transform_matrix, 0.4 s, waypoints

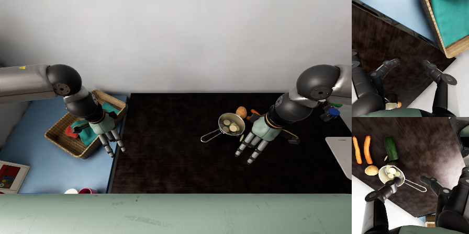R 381 -299 983, 10 1 -100, -83 56 -8, 42, tips 0 -31 145, 23 103 129, 0 29 147, -23 100 131. L 422 262 961, 15 1 -99, 91 38 15, 47, tips 0 34 145, 23 -102 129, 0 -31 147, -23 -101 130. Base. Head 0 57. Camera 124 -1 1531, 54 0 -84, 0 -100 0
right matrix: -0.554 -0.826 0.099 0.381 -0.830 0.558 0.005 -0.299 -0.059 -0.079 -0.995 0.983; gripper: 0.042; thumb: 0.000 -0.031 0.145; index: 0.023 0.103 0.129; middle: 0.000 0.029 0.147; ring: -0.023 0.100 0.131
left matrix: -0.378 0.913 0.155 0.422 0.924 0.382 0.005 0.262 -0.054 0.145 -0.988 0.961; gripper: 0.047; thumb: 0.000 0.034 0.145; index: 0.023 -0.102 0.129; middle: 0.000 -0.031 0.147; ring: -0.023 -0.101 0.130
base: 0.000 0.000 0.000
head: 0.000 0.999

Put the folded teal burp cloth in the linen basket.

right matrix: -0.554 -0.826 0.100 0.381 -0.830 0.558 0.007 -0.298 -0.061 -0.079 -0.995 0.984; index: 0.023 0.102 0.130; middle: 0.000 0.030 0.147; ring: -0.023 0.104 0.128
left matrix: -0.389 0.909 0.152 0.420 0.920 0.393 0.006 0.260 -0.054 0.142 -0.988 0.962; index: 0.023 -0.103 0.129; ring: -0.023 -0.103 0.129
